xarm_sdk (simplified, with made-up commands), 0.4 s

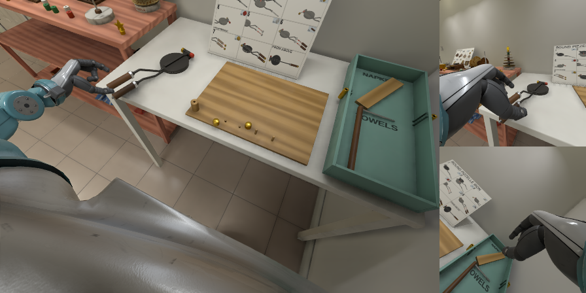R 624 -241 290, 49 11 -87, 84 19 50, 12, tips 15 28 124, 15 67 126, 6 44 74. L 402 549 133, 68 -33 -65, -67 -65 -37, 38, tips 15 -11 124, 15 -83 125, 6 -43 74. Base. Head 26 59. Camera 140 30 515, 46 23 -86, 45 -90 0
right.set_servo_cartesian([624.1, -240.5, 289.9, 150.0, 0.0, 103.0])
right.set_gripper_position(108)
right.move_thumb(14.9, 28.1, 124.1)
right.move_index(15.0, 67.1, 126.0)
right.move_middle(6.1, 43.5, 74.1)
left.set_servo_cartesian([402.0, 548.9, 132.6, -150.3, -41.2, -66.5])
left.set_gripper_position(333)
left.move_thumb(14.9, -10.5, 124.3)
left.move_index(15.3, -82.8, 125.4)
left.move_middle(6.1, -43.5, 74.0)
base.move(0.0, 0.0, 0.0)
head.move(26.4, 59.4)

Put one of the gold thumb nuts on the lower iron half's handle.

right.set_servo_cartesian([624.0, -240.7, 290.0, 150.0, 0.0, 103.0])
right.set_gripper_position(109)
right.move_thumb(14.9, 28.0, 124.8)
right.move_index(15.6, 66.8, 126.0)
right.move_middle(6.0, 43.9, 74.0)
left.set_servo_cartesian([420.7, 471.2, 138.0, -145.7, -25.0, -91.6])
left.set_gripper_position(334)
left.move_thumb(15.0, -10.9, 124.3)
left.move_index(15.3, -83.1, 125.4)
base.move(0.0, 0.1, 0.0)
